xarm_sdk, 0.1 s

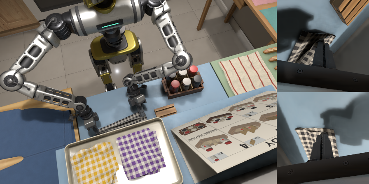R 454 -227 855, 52 7 -85, -85 -10 -52, 2. L 439 40 865, 76 9 -65, 56 42 72, 2. Base. Camera 713 -22 1849, -38 7 -92, 28 96 -4
right.set_servo_cartesian([454.0, -227.4, 854.7, -148.5, 0.5, -82.7])
right.set_gripper_position(15)
left.set_servo_cartesian([439.1, 40.1, 865.2, 132.1, 15.4, 110.1])
left.set_gripper_position(14)
base.move(0.0, 0.0, 0.0)

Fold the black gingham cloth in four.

right.set_servo_cartesian([465.2, -227.3, 870.5, -147.9, -0.1, -82.9])
right.set_gripper_position(1)
left.set_servo_cartesian([447.2, 41.6, 877.6, 133.7, 14.5, 111.1])
left.set_gripper_position(17)
